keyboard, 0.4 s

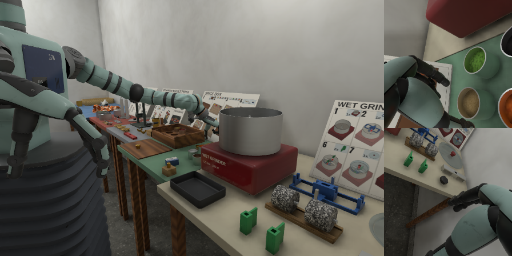R -159 103 227, 0 100 0, 99 0 10, 81, tips 13 -10 103, 18 89 104, 3 90 105. L 101 296 975, 3 98 21, -99 0 16, 40, tips 13 -4 105, 12 -75 106, 5 -37 62. Base. Camera 364, -1 24 97, 100 2 0

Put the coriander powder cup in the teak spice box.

L> d1 f18 x2 thumb 0 -3 0 index 0 1 0
